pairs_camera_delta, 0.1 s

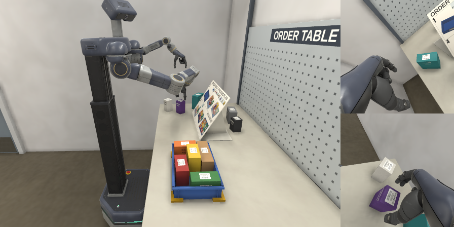R 84 -128 1411, 1 92 40, -57 -32 75, 79, tips 15 0 125, 24 93 125, 7 94 125, -10 40 66, -22 40 59. L 87 -397 1538, 2 92 40, -100 0 5, 51, tips 15 -1 124, 15 -92 126, 6 -44 74, -10 -40 66, -21 -40 59. Base. Camera 1421, -2 -92 -40

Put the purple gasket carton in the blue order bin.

R: position x=+0 y=+4 z=+12 rotation rx=+0.1 ry=-0.9 rz=-0.7 grip=+1 thumb thumb_x=+0 thumb_y=-1 thumb_z=+0 index index_x=+0 index_y=+0 index_z=+0 middle middle_x=+0 middle_y=+0 middle_z=+0 ring ring_x=+0 ring_y=+0 ring_z=+0 little little_x=+0 little_y=+0 little_z=-1 | L: position x=+0 y=+0 z=+0 rotation rx=+0.0 ry=-0.1 rz=-0.1 grip=-1 thumb thumb_x=+0 thumb_y=+0 thumb_z=+0 index index_x=+0 index_y=+0 index_z=+0 middle middle_x=+0 middle_y=+0 middle_z=+0 ring ring_x=+0 ring_y=+0 ring_z=-1 little little_x=+0 little_y=+0 little_z=+0 | base forward=+0 left=+0 turn_left=+0.0
